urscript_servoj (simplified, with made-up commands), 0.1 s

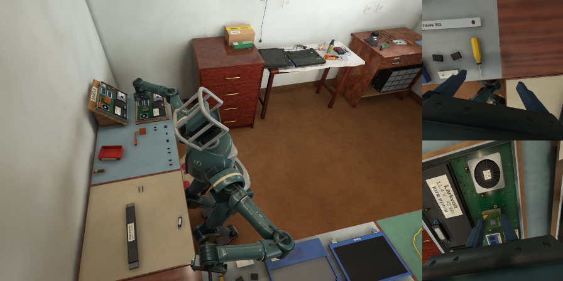R joints 95 99 -97 43 -89 88 -130, 177 -797 42, 0 0 -100, 97 -26 0, 34. L joints 96 105 -78 123 -81 107 -105, 265 459 142, -1 0 -100, 83 -56 -1, 110. Torso joints 251. Base. Camera 371 685 1228, -30 -59 -75, -89 46 0
right: servoj([1.6502, 1.7210, -1.6938, 0.7529, -1.5450, 1.5303, -2.2768])
right: rq_move(175)
left: servoj([1.6748, 1.8327, -1.3531, 2.1403, -1.4111, 1.8609, -1.8384])
left: rq_move(0)
set_torso([0.251])
set_base([0.000, 0.000, 0.0000])

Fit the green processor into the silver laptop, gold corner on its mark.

right: servoj([1.6427, 1.7205, -1.7179, 0.7536, -1.5222, 1.5087, -2.2760])
right: rq_move(180)
